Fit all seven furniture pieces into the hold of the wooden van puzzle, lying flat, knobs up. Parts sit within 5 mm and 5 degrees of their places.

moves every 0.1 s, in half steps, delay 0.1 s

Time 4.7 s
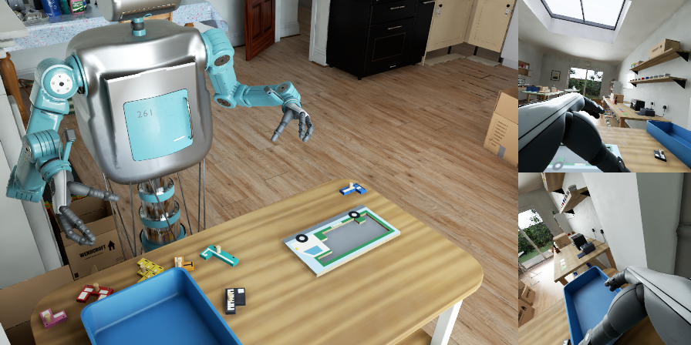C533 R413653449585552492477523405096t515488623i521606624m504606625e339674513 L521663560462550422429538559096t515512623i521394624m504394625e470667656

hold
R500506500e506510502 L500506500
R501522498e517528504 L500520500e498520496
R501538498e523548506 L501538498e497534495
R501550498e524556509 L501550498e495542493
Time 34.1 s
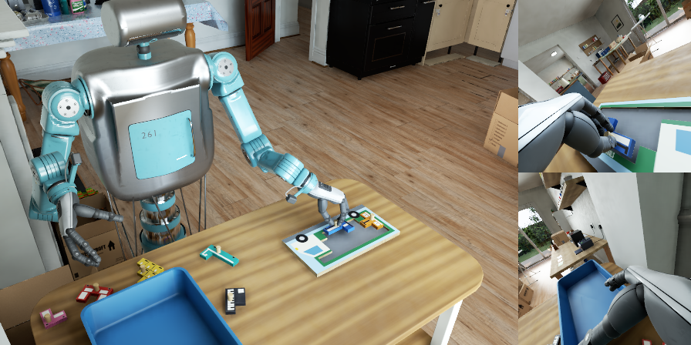C533 R413668449585552492477523405096t515488623i521606624m504606625e348693514 L556711518523597493403524506006t515466624i521445625m504445626e498691589

L501504498504498511500
L503504497505498512500
L503504500505498512500
L503504500
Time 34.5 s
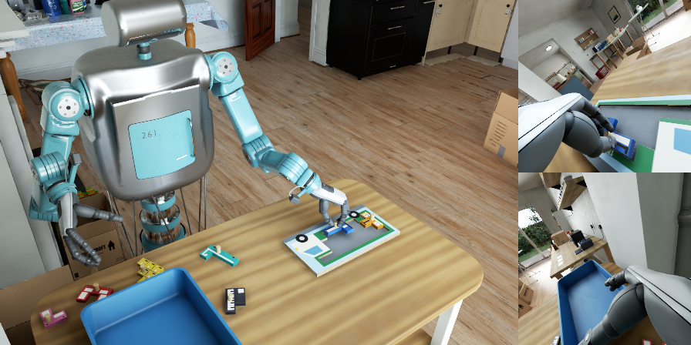C533 R413668449585552492477523405096t515488623i521606624m504606625e348693514 L556712518515599497401515505006t515466624i521445625m504445626e499690586

L501506498500500503500
L500506500
L499504502
L500504500
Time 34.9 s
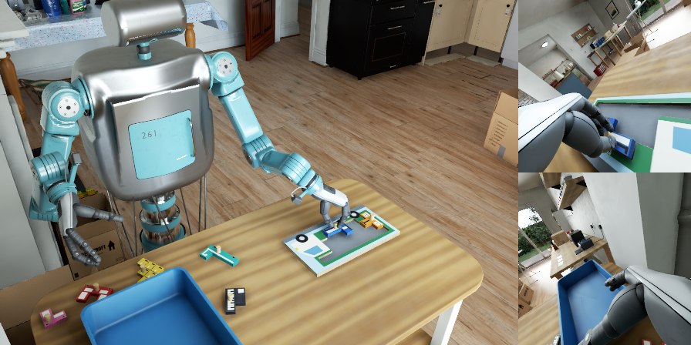C533 R413668449585552492477523405096t515488623i521606624m504606625e348693514 L556713518513599497401514505006t515466624i521445625m504445626e499690586

L500506500
L497506500
L496506502
L497504500
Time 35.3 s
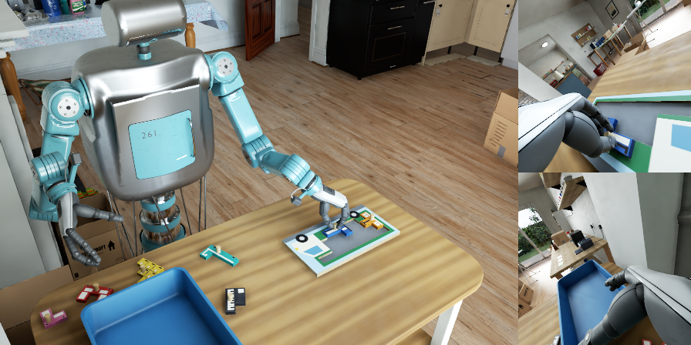C533 R413668449585552492477523405096t515488623i521606624m504606625e348693514 L556714518513599497401514505006t515466624i521445625m504445626e498690586

L500504500t501497499m501502499
L500504500
hold
hold
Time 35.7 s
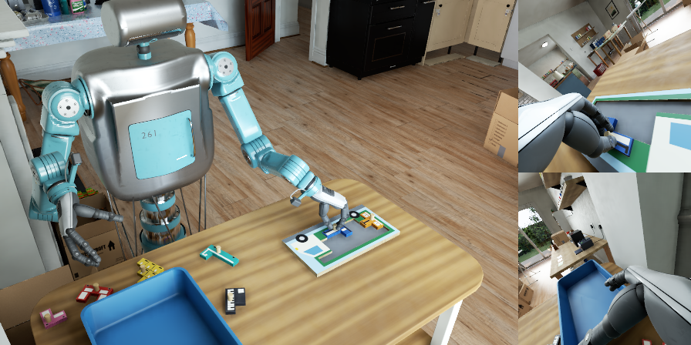C533 R413668449585552492477523405096t515488623i521606624m504606625e348693514 L556715518514599497401514505006t516466624i521445625m505445626e498691586

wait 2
L499500502t500499500i500501500m500501500
L499502502t500501500i500501500m500501500
Li500499500m500499500
Lt500502500i500498500m500498500
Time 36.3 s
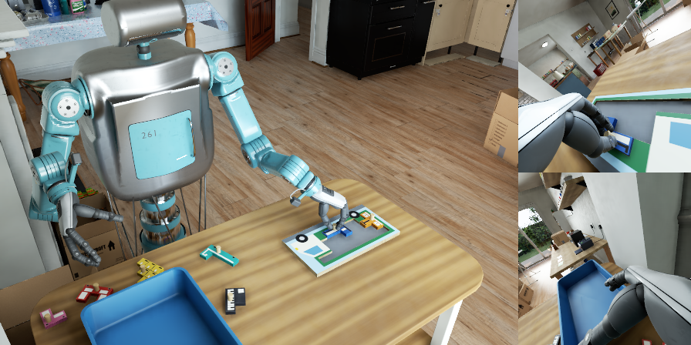C533 R413668449585552492477523405096t515488623i521606624m504606625e348693514 L556715518514599497401514505006t516466624i522444625m505445626e498691586

Lt500502500i500497500m500497500
Lt500503500i500497500m500497500
Lt500504500i500494500m500492499
Lt500502500i500494500
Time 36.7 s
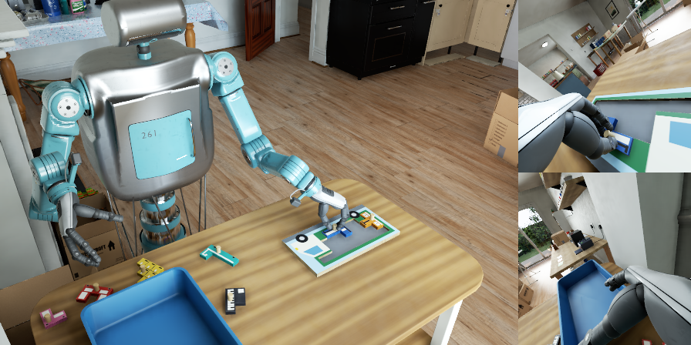C533 R413668449585552492477523405096t515488623i521606624m504606625e348693514 L556715518514599497401514505012t515468624i522442625m504442626e498691586

hold
L500496500t500501500
L500480500
L498460499500502500500t500502500i500497500m500498500
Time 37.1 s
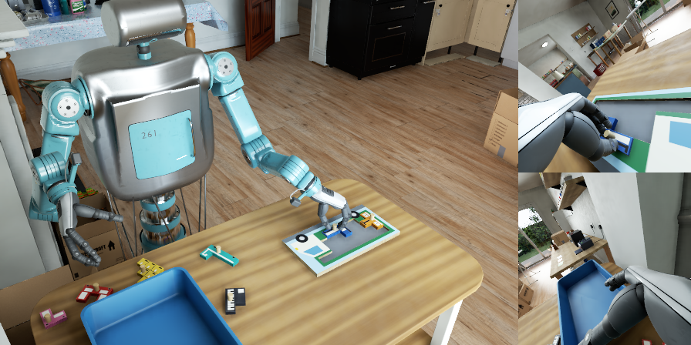C533 R413668449585552492477523405096t515488623i521606624m504606625e348693514 L556715518513599497401514505020t515471624i522436625m504435625e498691586

L494452495499510494500
L486456491499518489500
L471468479499524486500
L458478465497528482500
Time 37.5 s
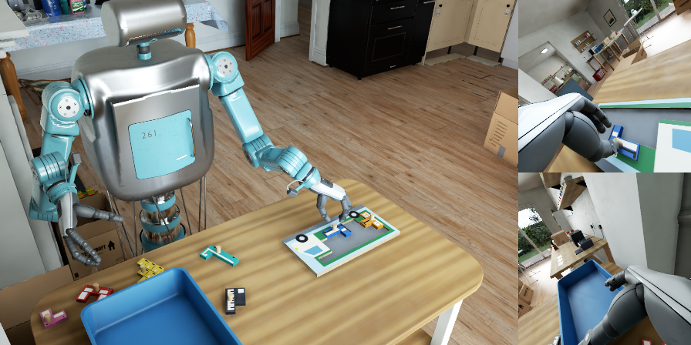C533 R413668449585552492477523405096t515488623i521606624m504606625e348693514 L554706517517598496402518512024t515472624i522433625m504433625e499690587

L449488458495532481500
L446494458495532481500e495508519
L443498456496534489500
L442500451498536496500
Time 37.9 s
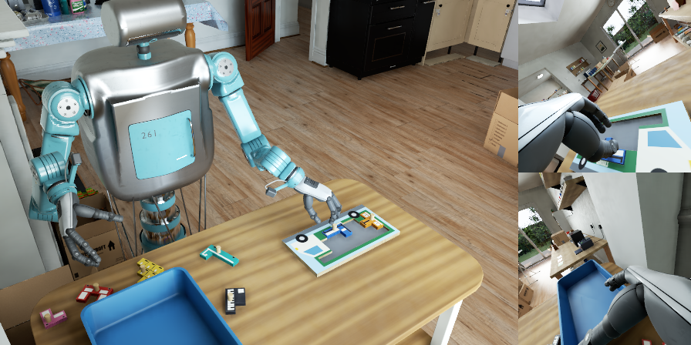C533 R413668449585552492477523405096t515488623i521606624m504606625e348693514 L545703509529595488411531532024t515472624i522433625m504433625e497692590

L441500449498538499500
L441500449498538499500
L441502449500538500500
L441502449499538502500
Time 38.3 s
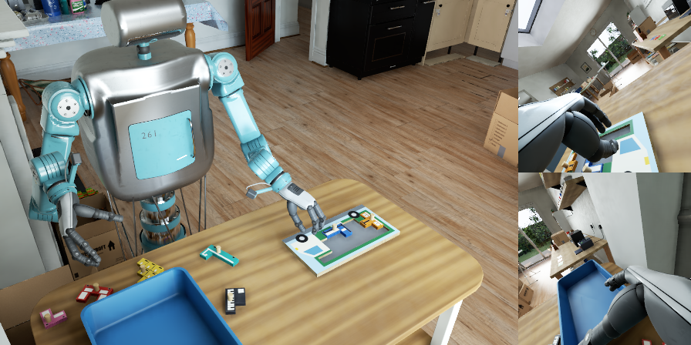C533 R413668449585552492477523405096t515488623i521606624m504606625e348693514 L532703498527594480423534554024t515472624i522433625m504433625e497692590

L441500449499538502500
L441500449500538500500e513490485
L441500449500538500500
L443502450499538502500
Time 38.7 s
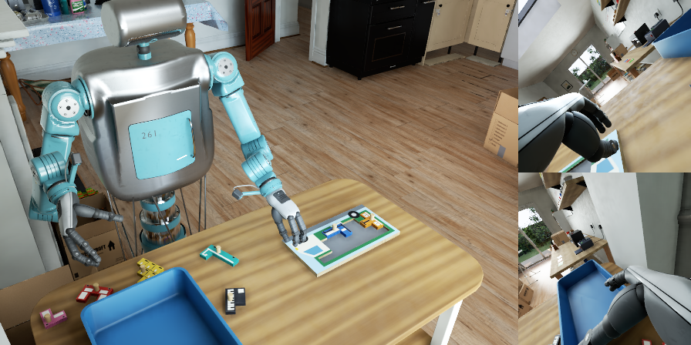C533 R413668449585552492477523405096t515488623i521606624m504606625e348693514 L519703486520594473441534574024t515472624i522433625m504433625e498691586

L443502450499538502500
L443500447500538500500
L443500447500538500500
L441500449499538502500
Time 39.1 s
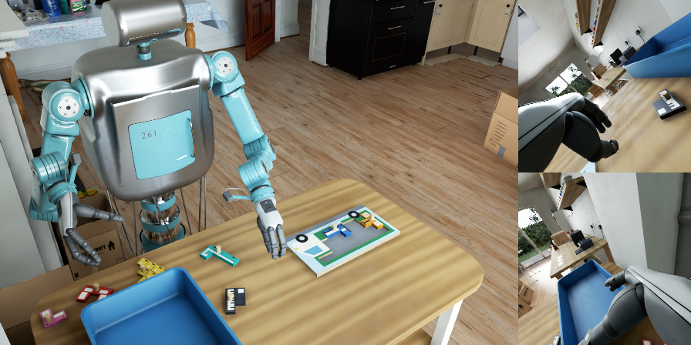C533 R413668449585552492477523405096t515488623i521606624m504606625e348693514 L507703475512594469464534587024t515472624i522433625m504433625e500688581

L441502449499538502500
L443502447500538500500
L443502447500536500500
L443504450500536500500
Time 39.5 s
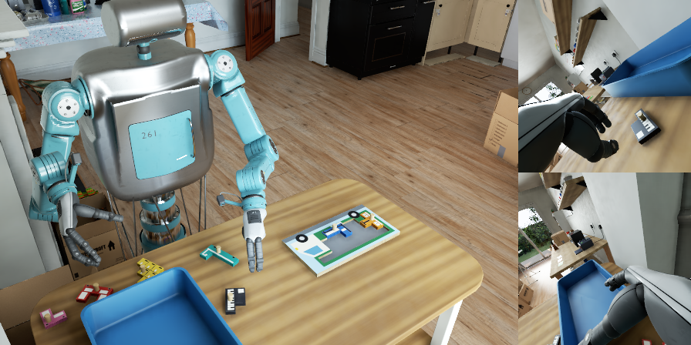C533 R413668449585552492477523405096t515488623i521606624m504606625e348693514 L494704464503594467489533594024t515472624i522433625m504433625e501683572

L447514454500536503500
L456524459500534503500
L471534473500524500500
L486542486498514499500
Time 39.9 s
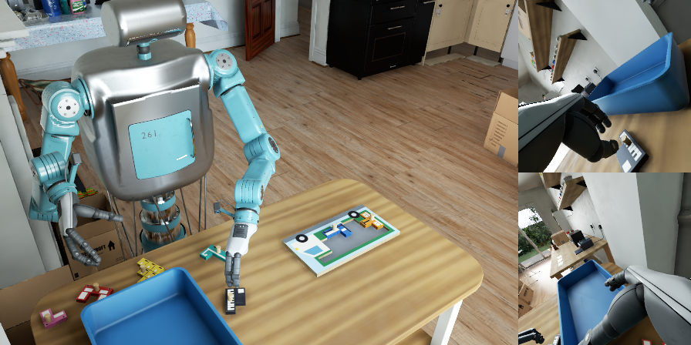C533 R413668449585552492477523405096t515488623i521606624m504606625e348693514 L483706454494594468513533593024t515472624i522433625m504433625e501677563

L494540495
L498534499499502502500
L499520502
hold
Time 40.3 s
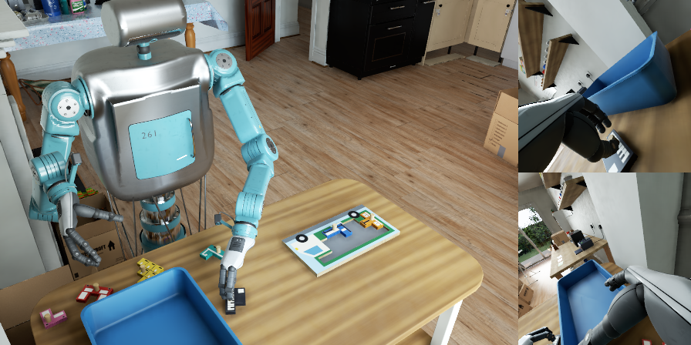C533 R413668449585552492477523405096t515488623i521606624m504606625e348693514 L480715452492594467520534592024t515472624i522433625m504433625e499677561

L502502501
hold
Lt500499500i499501500m500501500
Lt500496500i499504500m500504500
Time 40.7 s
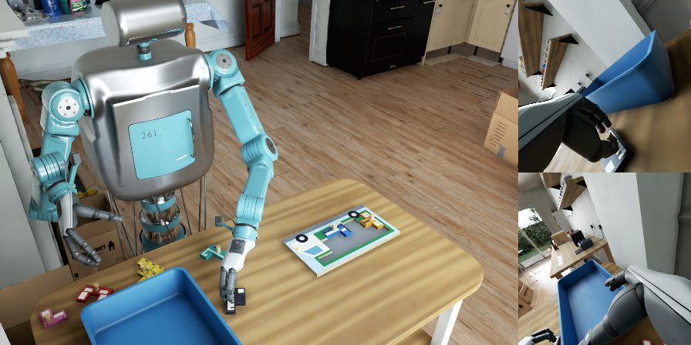C533 R413668449585552492477523405096t515488623i521606624m504606625e348693514 L481716452492594467520534592024t515472624i522433625m504433625e499677561

L500502500i500504500
Li500504500m500504500
L498502499t500497500i500504500m500504500
L498502499i500504500m500504500
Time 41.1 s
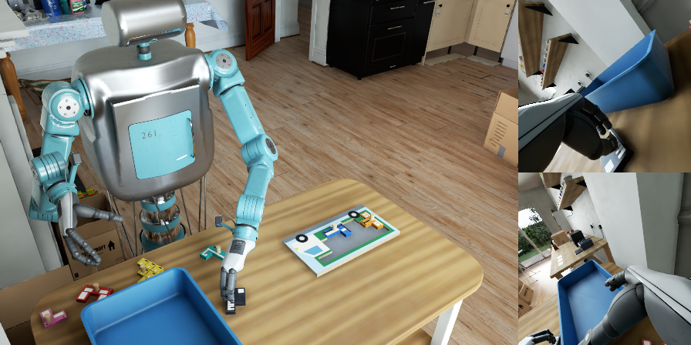C533 R413668449585552492477523405096t515488623i521606624m504606625e348693514 L481716452492594467519534592016t515469624i521437625m504438625e499677561

Lt500498500i500504500m500504500
Lt500497500i500504500m500504500
Li500504500m500504500
Lt500499500i500505500m499500500
Li500501500m500501500
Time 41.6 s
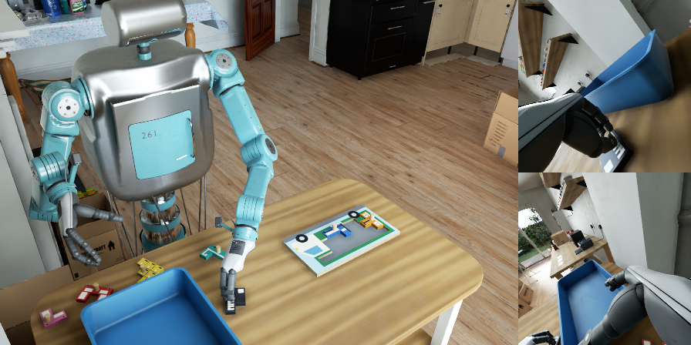C533 R413668449585552492477523405096t515488623i521606624m504606625e348693514 L480716452492594467520534592009t516466624i521443626m504442626e499677561

Lt500495499i500502499m500502499
Lt500495499
L500494500t500495499i500503499m500503499
L502484501
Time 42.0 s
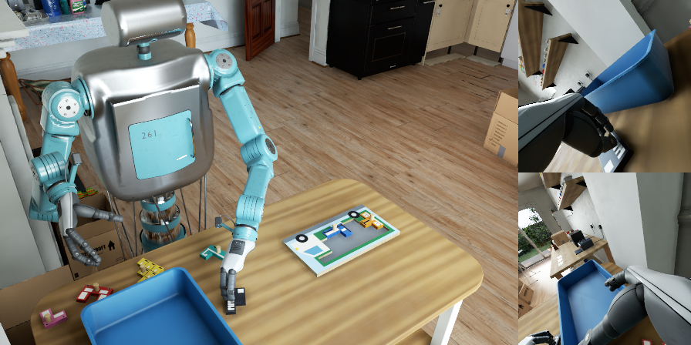C533 R413668449585552492477523405096t515488623i521606624m504606625e348693514 L480716452492594467520534592007t516465624i521444625m504442625e499677561

L502472501
L500464500
L500458500
L500462500
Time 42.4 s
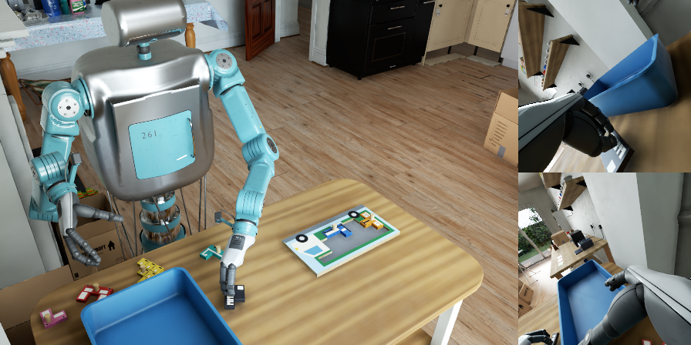C533 R413668449585552492477523405096t515488623i521606624m504606625e348693514 L480710452492594467520534592007t516465624i521445625m504443625e501676561

L500476500
hold
hold
hold
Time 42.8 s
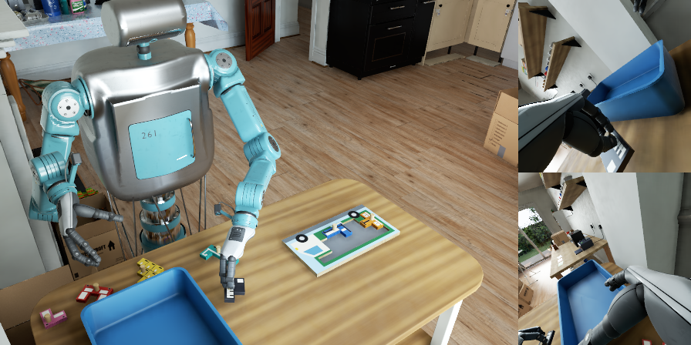C533 R413668449585552492477523405096t515488623i521606624m504606625e348693514 L481706452492594467519534592007t516465624i521445625m504443625e501675561

L514488509501490498500
L529476519501480498500t500496499i500501500m500502499
L548478530503470500500
L560486537503466500500
